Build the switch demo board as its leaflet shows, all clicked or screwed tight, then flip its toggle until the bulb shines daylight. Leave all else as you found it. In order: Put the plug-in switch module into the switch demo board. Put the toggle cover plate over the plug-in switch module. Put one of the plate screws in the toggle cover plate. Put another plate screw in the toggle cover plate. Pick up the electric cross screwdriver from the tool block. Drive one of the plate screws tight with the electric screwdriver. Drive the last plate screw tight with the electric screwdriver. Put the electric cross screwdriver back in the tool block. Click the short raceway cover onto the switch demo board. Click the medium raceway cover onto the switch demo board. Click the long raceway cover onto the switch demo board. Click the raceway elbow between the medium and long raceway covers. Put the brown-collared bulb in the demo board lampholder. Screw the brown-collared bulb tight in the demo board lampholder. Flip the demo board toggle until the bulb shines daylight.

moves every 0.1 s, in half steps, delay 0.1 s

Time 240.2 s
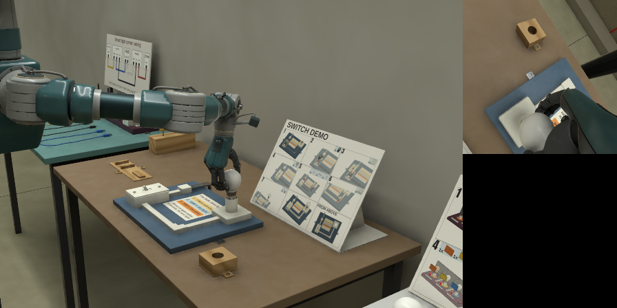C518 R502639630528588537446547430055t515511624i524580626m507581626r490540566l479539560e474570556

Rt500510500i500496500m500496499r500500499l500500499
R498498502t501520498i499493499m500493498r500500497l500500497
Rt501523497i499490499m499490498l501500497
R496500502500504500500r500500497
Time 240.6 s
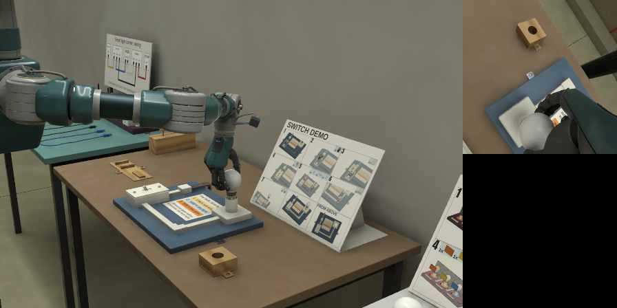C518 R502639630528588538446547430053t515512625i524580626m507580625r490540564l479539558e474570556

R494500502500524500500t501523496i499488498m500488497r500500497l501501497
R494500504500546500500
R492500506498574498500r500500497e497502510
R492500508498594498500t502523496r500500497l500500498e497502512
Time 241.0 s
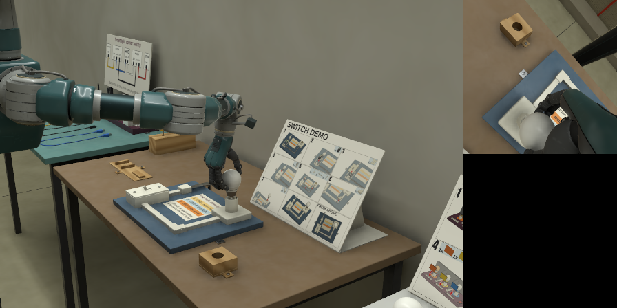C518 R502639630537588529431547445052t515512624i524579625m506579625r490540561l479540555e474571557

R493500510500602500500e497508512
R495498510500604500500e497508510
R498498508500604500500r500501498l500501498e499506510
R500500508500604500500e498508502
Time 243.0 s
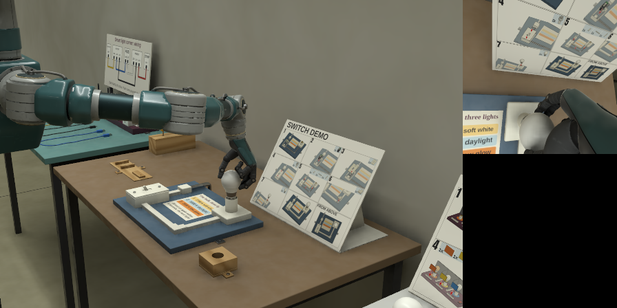C518 R503640630453588504588547494052t515512624i524579625m507579625r490543556l478542551e475570552

R496498496498554500500t504523496e500500506
R496500496498552500500
R496498496500546500500
R496498496500540500500t508523497i497489499
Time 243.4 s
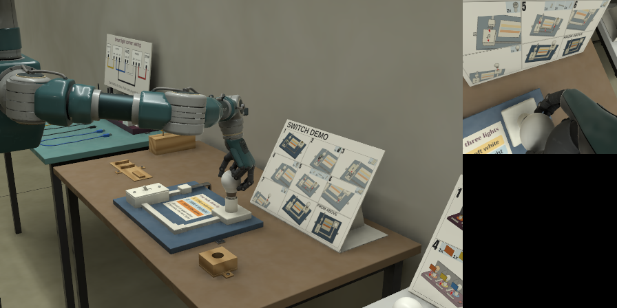C518 R503640630458588521579547461051t511513624i525578625m507579625r490543556l478542551e475570551

R496498498498534500500t511523497m499489498
R496498500498526500500
R498500502500514502500t514523496
R498500502500506502500t516523496i497488498
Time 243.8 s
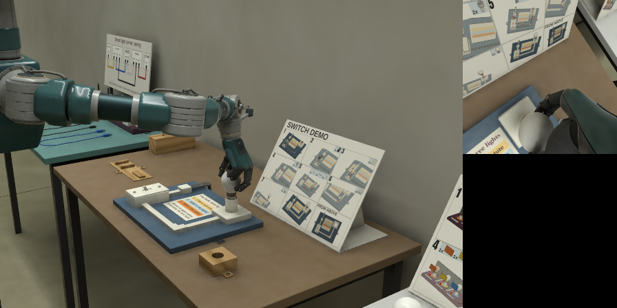C518 R503640629464588530569547445050t508513624i525578626m507578625r490543556l478542551e475571551

hold
Rt518524496
Rt513517499i498492499m499493499
Rt504505500i499498500m500498500
Rt500499500i500501500m500501500
R498498504t500499500i500502500m500502500
Rt501499500i500502500m500502500e500494504
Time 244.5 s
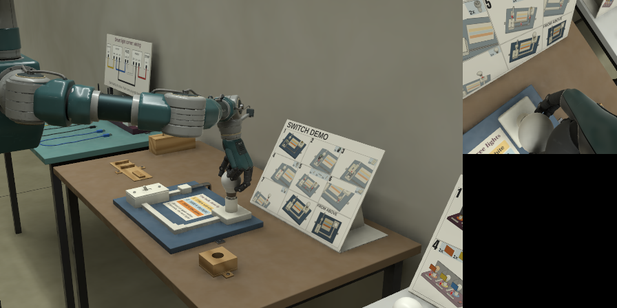C518 R503640629464588530568547444052t507511624i524579626m507579625r490543556l478542551e475571551

Rt501498500i500503500m500503500
Rt502495500i500506500m500506500r500499502l500499501
Rt505490500i500511500m500512500r500498504l500499504
Rt505492501i499510500m500510500r500497505l501498506
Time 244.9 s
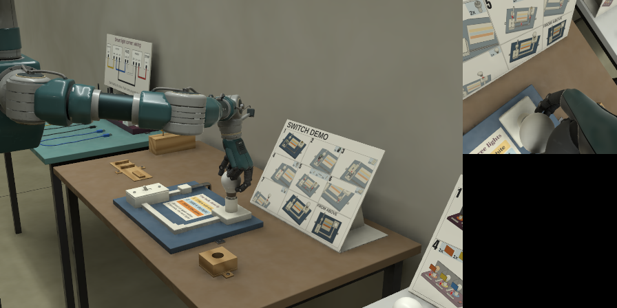C518 R503640630464588530568547444059t508509624i524582626m507583625r490543556l478542551e475570552

Rt505495501r500498506
Rr500500504l500500502
Rt502500500m499500500r500500504l500500502
Rr500500502
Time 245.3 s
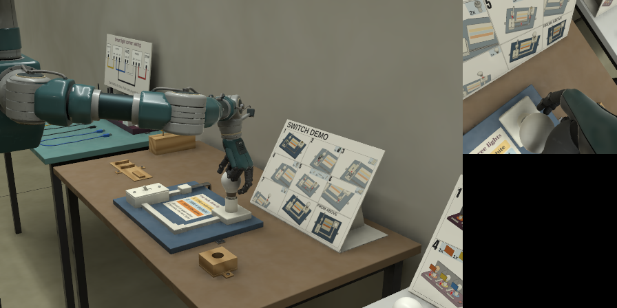C518 R503640630464588530568547444077t514501625i524592626m507592625r490540563l479540556e475570552

Rr500500502
Rr500500502l500500502
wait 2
Rl501499501
hold
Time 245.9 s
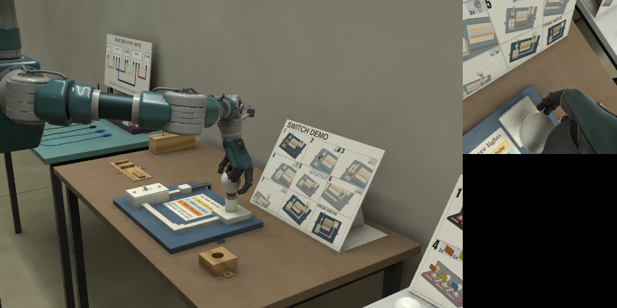C518 R503640630464588530568547444076t515501624i524592626m506592625r490540566l479539560e475570552

hold
R498492500
R498482500
R496466500
R494454502500500498500t500502500i500498500m500497500
R490442503502496494500t500508500i500493500m500492500
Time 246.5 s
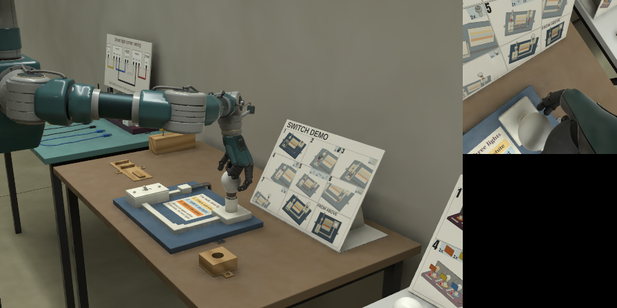C518 R503636630464588530568547444076t515501624i524592626m506592625r490540566l479539560e475569551

R479440509507492490500t500512500i500489500m500488500
R461448516515482481500t500511500i500489500m500488500e502474470
R443462523522474473500t500511500i500489500m500488500
R428476528530470470500t500510500i500488500m500488500
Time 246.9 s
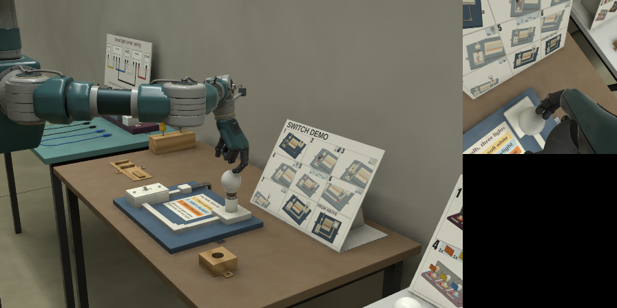C518 R499625632469589533575544451056t515511625i523582626m506581625r490540566l479539560e475563547

R422492534534466468500t500509500i500488500m500488500
R414512537534464468500t500509500i500494500m500495500
R410528539532462472500t500508500i500494500m500495500
R405538543529462478500t501504499i500496499m500497499r500500499l500500499e494544496
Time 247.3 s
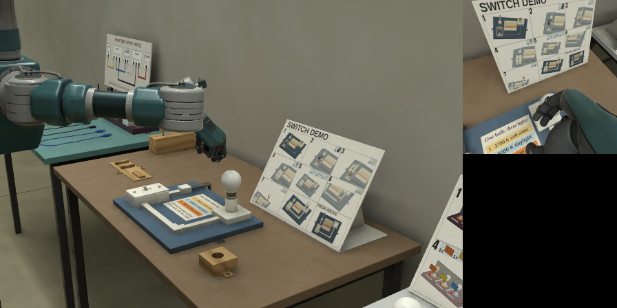C518 R483623639480586547593532482031t515522625i524569626m506568625r490540566l479539560e475566538

R403546544523462479500t500501500i500497500m500498500r500500499e495548510
R403548544515460483500t500502499i500498499e497544524
R403548546507460484500t501510498i500495499m500496499r500500498l500501499e498538540
R403546548499462482500t500501500i500499500m501500500r500500501l500500501e497534560
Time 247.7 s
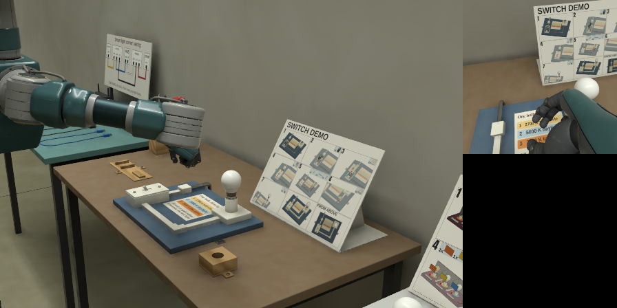C518 R460633650477580555597516519024t515527624i523565625m506566625r490540565l479539559e474577544

R403546548493462482500t501506499i500497500m500496499r500500499l500500499e494528574
R409542547489464479500t499496501i500503501m500502501r500500501l500500501e491520582
R415538541487466479500e487512583
R436528530487474483500
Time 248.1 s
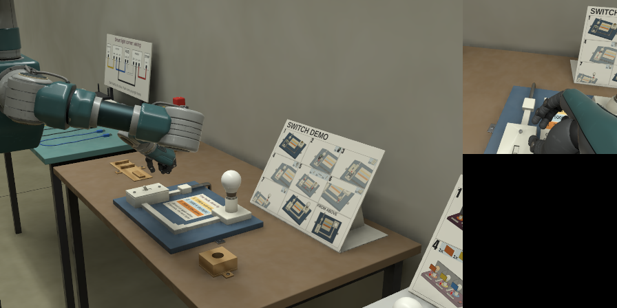C518 R439643659475587543589504545018t515531624i524563625m506564625r490540565l479539559e471582561

R459518520493484488500
R479508509496492494500
R492502502
hold
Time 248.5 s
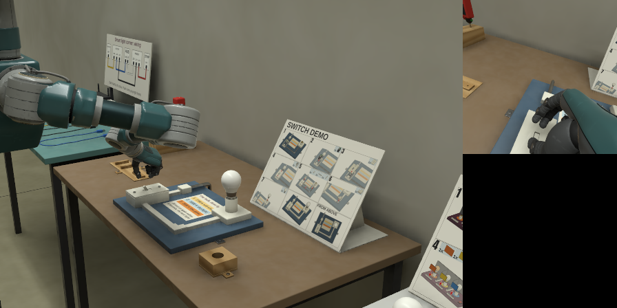C518 R432647663477591536584500554022t515528624i524565626m506565625r490540566l479539560e470583567

hold
R496514500
R494528498
R496536498
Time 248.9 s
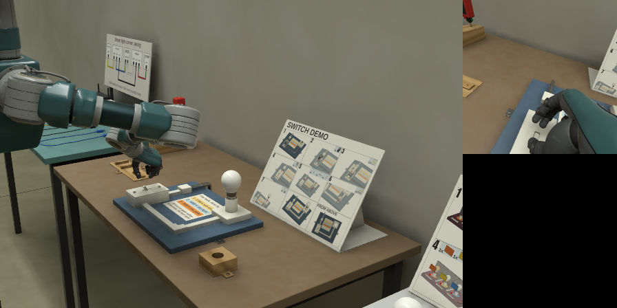C518 R432648663477591535584500554022t515528624i524565626m506565625r490540566l479539560e470583567

R500536500e494518500
R508526506e498508502
R517514513e500500502
R519506515e502494502
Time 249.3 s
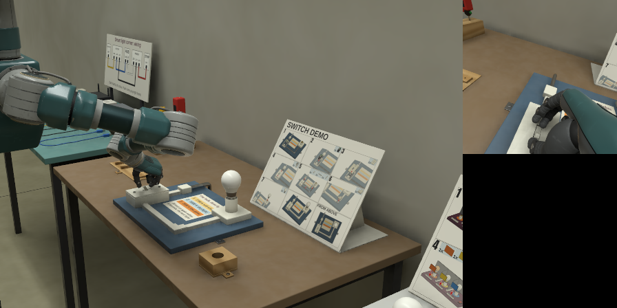C518 R433655663477591535584500554022t515528624i524565626m506565625r490540566l479539560e469587567

R519500513
R514502509t500505500
Rt500505500
Rt500502500
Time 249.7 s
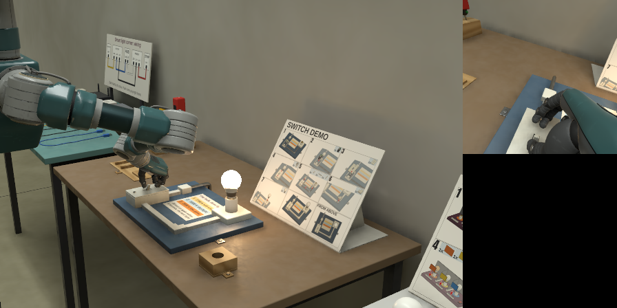C518 R437656665477591535584500554024t515527624i524565626m506565625r490540566l479539560e469586568

R496498500
hold
R490500495
R481500491
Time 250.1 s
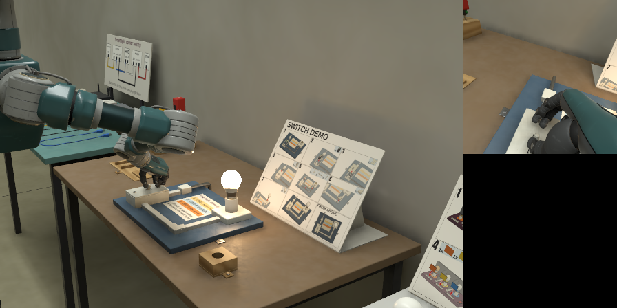C518 R437656665477591535584500554022t515528625i524565626m506565625r490540566l479539560e469586568

R477498487
R475498487
R475500487
R477500487
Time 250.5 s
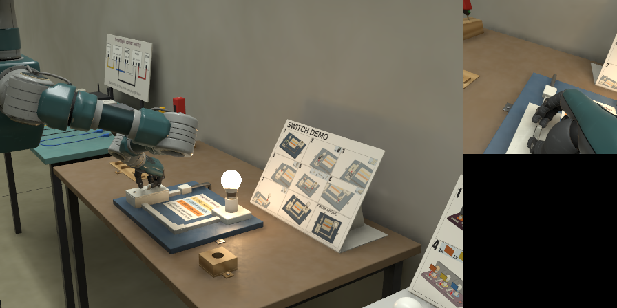C518 R433656663477591536584500554023t515529624i524565626m506567626r490540566l479539560e468588567

R484500491m500496499
hold
hold
Rt500499500
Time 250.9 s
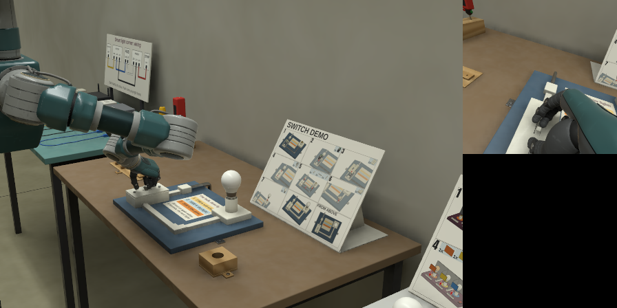C518 R430656661477591536584500554022t515529624i524565626m506566626r490540566l479539560e468589567

Rm500498499
R496502500
hold
hold
hold
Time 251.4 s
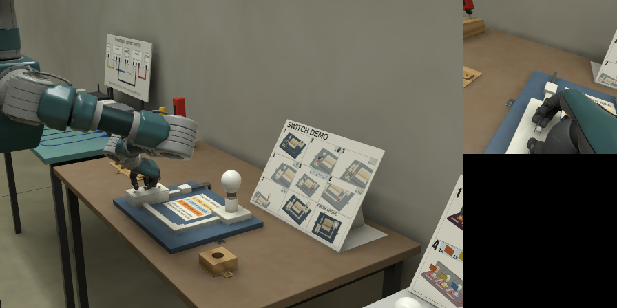C518 R430656661477591536584500554023t515528624i524565626m506566625r490540566l479539560e468589567

R504500506e502492504
R511500511e502490506
R519500515e504490500
R521500515m500501500e502494500
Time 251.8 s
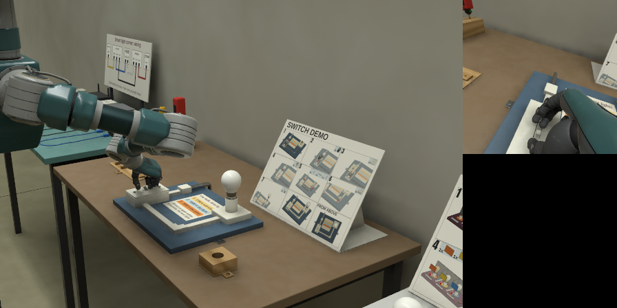C518 R432656662477591535584500554022t515528624i524565626m506564625r490540566l479539560e468588567

R521498515e502492502
R519498513t500502500e502492502
R512500509t500505500
hold
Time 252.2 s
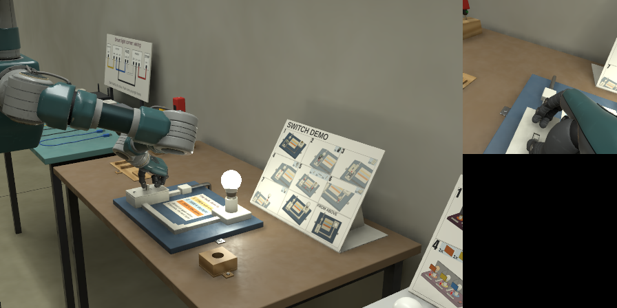C518 R437656665477591535584500554024t515527625i524565626m506565625r490540566l479539560e469587568

Rt500501500
hold
Rt500500499
R496500500
R492498498
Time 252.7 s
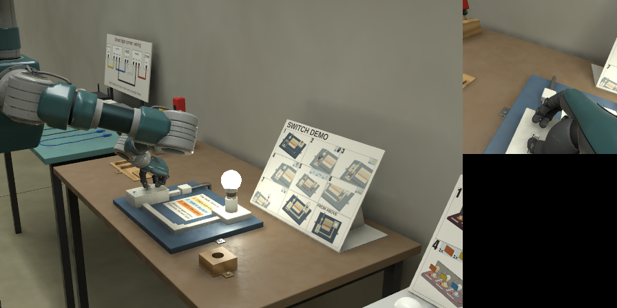C518 R437656665477591535584500554022t515528625i524565626m506565625r490540566l479539560e469587568

R488492495
R488482495t500497501i500503500m500503501
R490468495t500491501i500509500m500509501
R490454495t500497500i500503500m500503500e508472500
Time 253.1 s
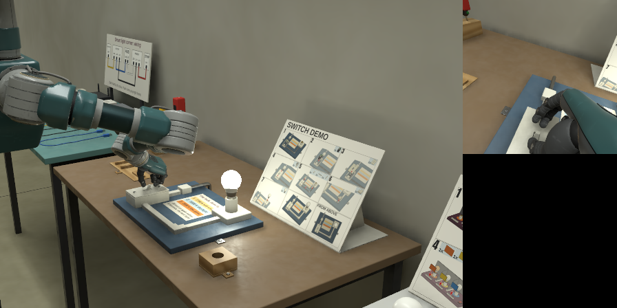C518 R435654664477591535584500554023t515528624i524566626m506566625r490540566l479539560e469586567

R484442491502500502500t500494500i500506500m500506500e510468495
R475436485504500502500t500491500i500508500m500509500e511470489
R461438476508500504500t500486500i500513500m500513500e509478484
R452440471510500507500m500510500
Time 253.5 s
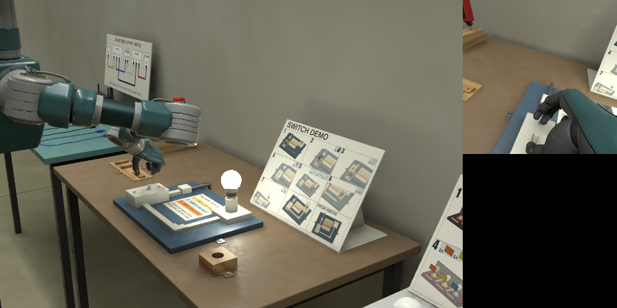C518 R432643662476590537584500554039t515520625i524574626m506574626r490540566l479539560e471580566

R448446469510500507500
R452452471510500507500
R463466478508500504500
R475478485506500504500e502494492
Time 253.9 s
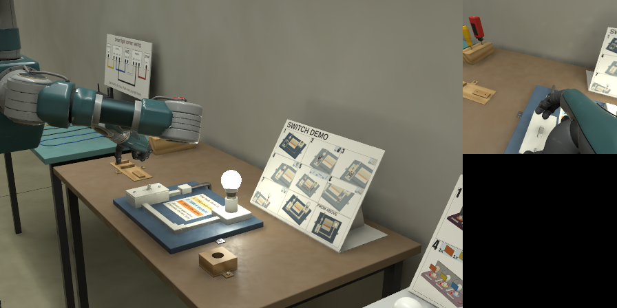C518 R422630656472586544584500554059t515509625i524584626m506584626r490540566l479539560e472579563

Re500496496
R494498500
hold
hold
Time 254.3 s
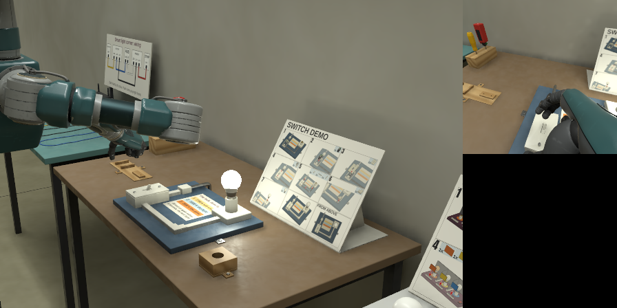C518 R419627654470584546584500554060t515509625i524584626m506584626r490540566l479539560e472579562

hold
hold
hold
hold
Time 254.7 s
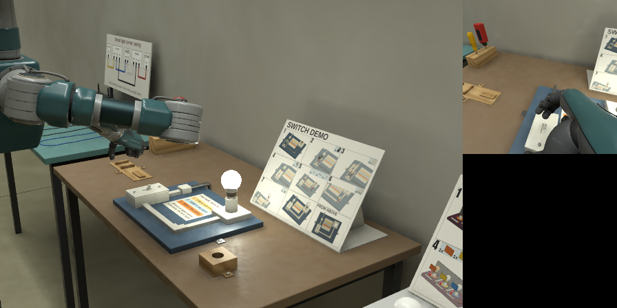C518 R419627654470584546584500554060t515509625i524584626m506584626r490540566l479539560e472579562

hold
hold
hold
